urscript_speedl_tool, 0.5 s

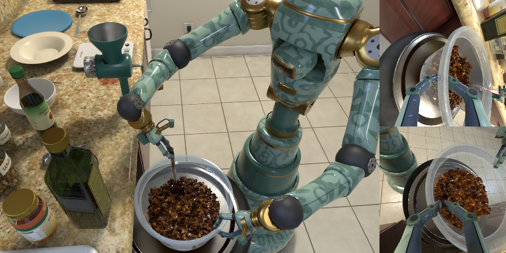R -43 627 475, 56 79 -24, 2 -30 -95, 0, tips 0 -5 97, 0 4 96. L 73 666 286, -77 63 7, -50 -66 56, 2, tips 0 5 96, 0 -7 96. Camera 1573, 1 73 68, 100 -1 0

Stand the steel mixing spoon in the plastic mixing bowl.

speedl(in_tool([0.000, 0.000, 0.000, 0.00, 0.00, 0.00]), a=5) # right
rq_move(178) # right
set_thumb([0.000, -0.028, -0.001]) # right
set_index([0.000, 0.029, 0.000]) # right
speedl(in_tool([0.000, 0.000, 0.000, 0.00, 0.00, 0.00]), a=5) # left
rq_move(255) # left
set_thumb([0.000, 0.000, 0.000]) # left
set_index([0.000, 0.000, 0.000]) # left
